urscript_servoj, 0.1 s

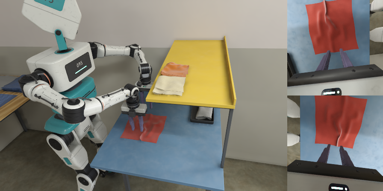R joints 84 18 -97 88 86 -77 -26, 462 -26 85, -1 7 -100, 99 11 0, 39. L joints 71 48 -81 107 78 -85 -26, 436 195 85, 1 -7 -100, -100 -10 0, 40. Torso joints 380. Base. Camera 887 -815 841, -36 77 -52, 92 37 -9
servoj([1.4632, 0.3152, -1.6876, 1.5385, 1.5074, -1.3514, -0.4475]) # right
rq_move(176) # right
servoj([1.2390, 0.8392, -1.4168, 1.8715, 1.3652, -1.4804, -0.4544]) # left
rq_move(175) # left
set_torso([0.380])
set_base([0.000, 0.000, 0.0000])

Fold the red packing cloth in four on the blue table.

servoj([1.4574, 0.3121, -1.6929, 1.5381, 1.4935, -1.3414, -0.4423]) # right
rq_move(182) # right
servoj([1.2323, 0.8362, -1.4199, 1.8632, 1.3589, -1.4729, -0.4591]) # left
rq_move(167) # left
